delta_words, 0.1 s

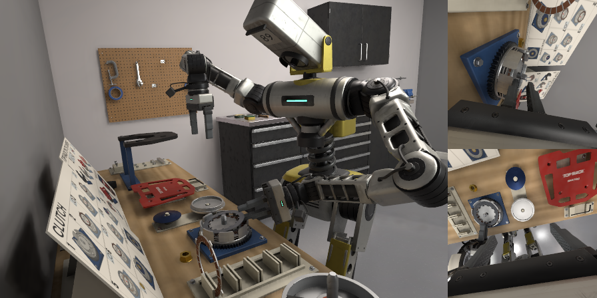R -81 142 905, 0 100 -1, -45 1 89, 110. L 31 349 741, -96 25 -8, -25 -97 -2, 18. Base. Camera 416, -1 22 98, 100 7 0

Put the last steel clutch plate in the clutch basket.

R right 0 L right 2 down 1 open 1 B500500500
